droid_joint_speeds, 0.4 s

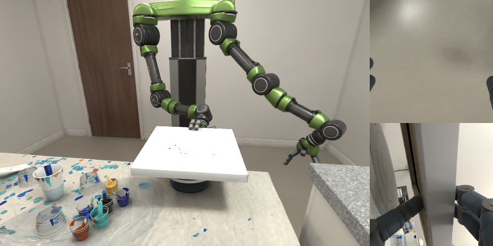R joints -54 10 82 119 64 -105, 578 116 886, 96 -11 26, -26 3 97, 18, tips 0 -16 143, 12 19 148, -12 20 148. L joints 49 43 27 0 -111 0, 423 615 665, -1 -2 -100, -66 -75 2, 126, tips 0 75 145, 12 -74 147, -12 -74 147. Torso joints 544. Camera 1278 190 1182, -93 -14 -34, -15 99 -1

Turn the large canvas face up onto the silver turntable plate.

[0.00, 0.00, -0.01, -0.02, -0.01, 0.02, 0.98, 0.000, 0.000, 0.000, 0.000, 0.000, 0.000, 0.000, 0.000, 0.000, 0.00, 0.00, 0.00, 0.00, 0.00, 0.00, 0.00, 0.000, 0.000, 0.000, 0.000, 0.000, 0.000, 0.000, 0.000, 0.000, 0.000]
